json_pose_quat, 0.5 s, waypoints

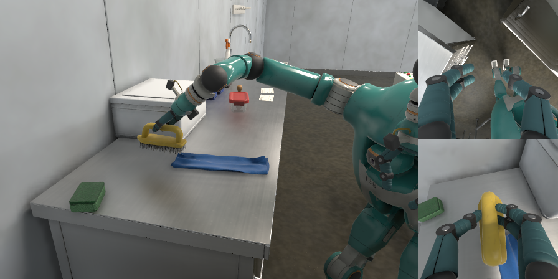R 669 -426 134, 50 -55 -67, -78 -62 -7, 19, tips 0 -18 144, 12 20 146, -12 16 145. L 400 158 137, 1 0 -100, -17 -98 0, 50, tips 0 34 145, 12 -33 147, -12 -32 146. Camera 982 408 462, -47 -79 -39, -86 51 0
{"right": {"position": [0.669, -0.426, 0.134], "rotation": [0.147, 0.818, -0.408, 0.377], "gripper": 0.019, "thumb": [0.000, -0.018, 0.144], "index": [0.012, 0.020, 0.146], "middle": [-0.012, 0.016, 0.145]}, "left": {"position": [0.400, 0.158, 0.137], "rotation": [0.001, -0.996, 0.088, -0.006], "gripper": 0.050, "thumb": [0.000, 0.034, 0.145], "index": [0.012, -0.033, 0.147], "middle": [-0.012, -0.032, 0.146]}}

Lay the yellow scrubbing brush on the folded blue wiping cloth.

{"right": {"position": [0.569, -0.381, 0.122], "rotation": [0.124, 0.842, -0.355, 0.386], "gripper": 0.004, "thumb": [0.000, -0.009, 0.141], "index": [0.012, 0.010, 0.143], "middle": [-0.012, 0.012, 0.143]}, "left": {"rotation": [0.001, -0.996, 0.088, -0.007]}}
